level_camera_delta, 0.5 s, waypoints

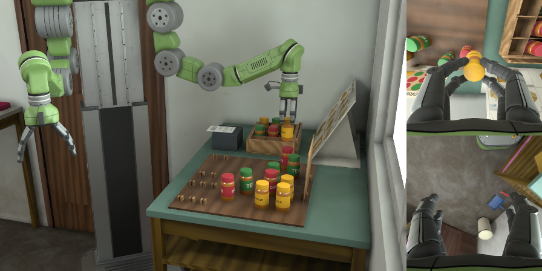R -467 481 1229, 0 100 0, 95 0 30, 126, tips 18 -74 147, 18 74 147, -18 74 147, -18 -74 147. L 306 512 1599, 0 100 -1, 27 1 96, 19, tips 19 17 145, 18 -17 145, -18 -18 145, -18 18 145. Base. Camera 1502, -1 33 94, 100 2 0

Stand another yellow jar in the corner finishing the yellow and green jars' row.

R500500500500500500500 L535501693501500500485t500490496i500516494m500514495r500486494
